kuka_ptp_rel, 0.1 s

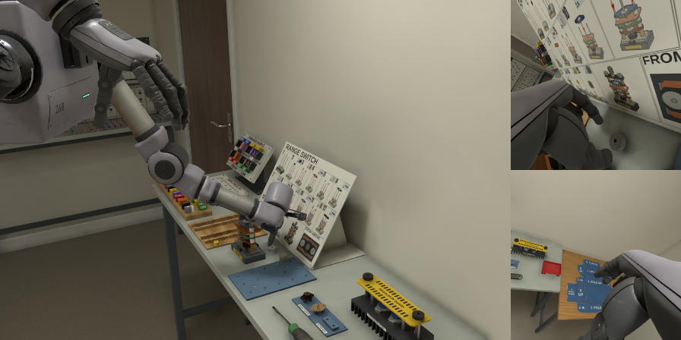R joints 33 99 135 -87 81 -135, 325 -310 599, 0 0 -100, 100 0 0, 96, tips 15 -12 123, 26 105 124, 5 106 125, -16 106 122, -40 102 103. L joints 22 2 42 -40 -81 96, 447 412 41, -25 7 -96, -1 -100 -7, 21, tips 15 -21 124, 23 -71 126, 5 -43 74, -11 -40 66, -27 -38 59. Torso joints 768. Base. Camera 550 -956 752, -10 94 -33, 100 9 -4

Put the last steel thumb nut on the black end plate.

R: PTP_REL {A1 -0.07, A2 0.11, A3 0.00, A4 0.03, A5 -0.14, A6 0.00}
L: PTP_REL {A1 1.02, A2 -0.03, A3 -3.14, A4 -0.35, A5 1.61, A6 1.41}
